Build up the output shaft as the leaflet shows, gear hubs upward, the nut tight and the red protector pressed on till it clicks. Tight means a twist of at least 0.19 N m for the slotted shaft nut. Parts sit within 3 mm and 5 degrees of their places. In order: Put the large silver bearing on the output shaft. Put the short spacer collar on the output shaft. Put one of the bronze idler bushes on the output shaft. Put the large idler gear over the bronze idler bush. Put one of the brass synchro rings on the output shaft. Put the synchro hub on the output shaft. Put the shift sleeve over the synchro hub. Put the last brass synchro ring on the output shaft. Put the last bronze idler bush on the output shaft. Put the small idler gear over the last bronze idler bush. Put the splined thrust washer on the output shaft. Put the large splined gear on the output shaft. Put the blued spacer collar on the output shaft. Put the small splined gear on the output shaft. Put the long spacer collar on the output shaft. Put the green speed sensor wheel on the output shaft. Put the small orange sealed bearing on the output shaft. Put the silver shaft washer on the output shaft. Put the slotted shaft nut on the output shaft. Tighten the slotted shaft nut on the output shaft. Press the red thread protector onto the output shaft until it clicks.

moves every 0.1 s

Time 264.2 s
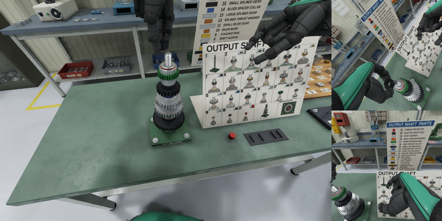C548 R550534321439579507511500599032t516515625i515579626m506544574r490540566l479539560e625530231 L498527320500600501470501405026t516474624i523433625m507434626r490457556l478458551e413518291

L511508495501500500500
L504509498
L500511500
L500512500
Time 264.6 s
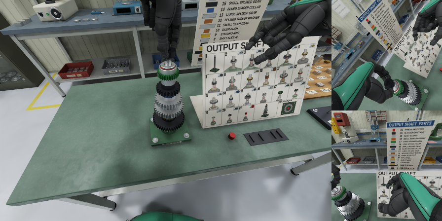C548 R550534321439579507511500599032t516515625i515579626m506544574r490540566l479539560e625530231 L501531319500600502470502405026t516474624i523433625m507434626r490457556l478458551e415519292

L500511500
L500508500
hold
hold
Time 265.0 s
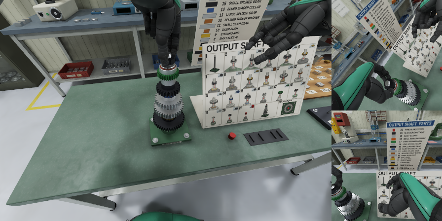C548 R550534321439579507511500599032t516515625i515579626m506544574r490540566l479539560e625530231 L501534319500600502470502405026t516474624i523433625m507434626r490457556l478458551e414521293

hold
L500500500499522500500t501480494i499510497m499511495
L500499500498544500500m499512495
L500499500498555500500t501479494e482522494
